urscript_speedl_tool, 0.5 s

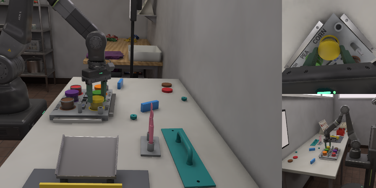R -167 340 906, -2 100 -2, -65 -2 -76, 58. Base. Camera 1268, 1 33 94, 100 -4 0

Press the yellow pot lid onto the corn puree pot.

speedl(in_tool([0.000, 0.001, -0.012, 0.00, 0.00, 0.00]), a=5)
rq_move(137)
set_base([0.000, 0.000, 0.000])
